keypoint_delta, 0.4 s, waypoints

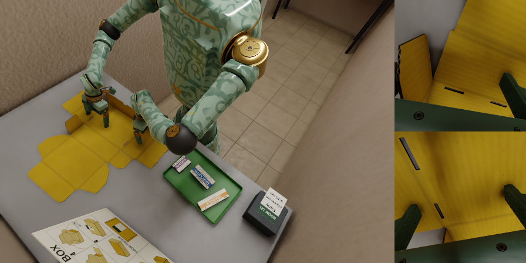R -390 860 604, -13 97 -19, 83 0 -56, 109. L -150 846 535, -2 100 -1, -41 -2 -91, 110. Base. Camera 876, 8 84 54, 100 -9 0

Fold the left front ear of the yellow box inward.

R503519499494497506504503504 L503501452541502490463499512 B500500500
